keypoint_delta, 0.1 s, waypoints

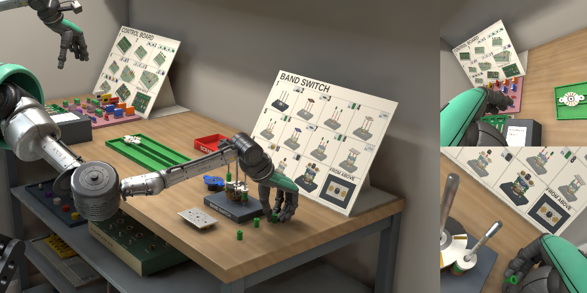R 133 666 1350, -1 100 0, 80 1 61, 4, tips 16 37 124, 21 56 126, 4 56 126, -12 51 121, -28 53 110. L -422 397 1798, 0 100 0, -39 0 -92, 96, tips 15 12 123, 21 -106 124, 4 -106 125, -13 -107 122, -28 -104 102. Base. Camera 1525, 0 34 94, 100 -1 0

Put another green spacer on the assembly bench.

R499500500505501503498501497t500499500i500501500m500501500r500502500l500500500 L500500500 B500501500
